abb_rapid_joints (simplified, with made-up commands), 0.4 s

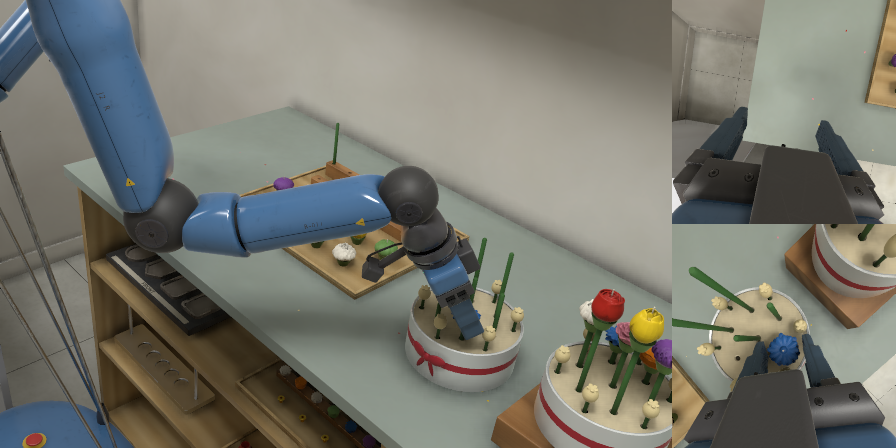R joints 49 10 99 7 -80 -13, 442 -591 113, 41 -28 -87, -58 -82 0, 48. L joints 4 -12 141 0 -105 -6, 400 238 194, 41 3 -91, -2 -100 -4, 94. Torso joints 705. Base. Camera -297 -1005 739, 63 58 -52, 71 -70 8
T_ROB_R: MoveAbsJ [48.9,10.3,98.7,6.9,-80.1,-13.0], v10, fine, tool0;
T_ROB_R: g_MoveTo 48.0;
T_ROB_L: MoveAbsJ [3.9,-12.2,141.3,-0.2,-105.0,-5.6], v10, fine, tool0;
T_ROB_L: g_MoveTo 94.0;
Set_torso [704.6];
Set_base [0.0,0.0,0.0];

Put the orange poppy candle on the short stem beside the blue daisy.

T_ROB_R: MoveAbsJ [46.9,11.1,105.2,4.9,-87.1,-8.6], v150, fine, tool0;
T_ROB_L: MoveAbsJ [4.0,-12.2,141.2,-0.1,-104.9,-5.7], v10, fine, tool0;
Set_base [-0.1,-0.2,0.0];
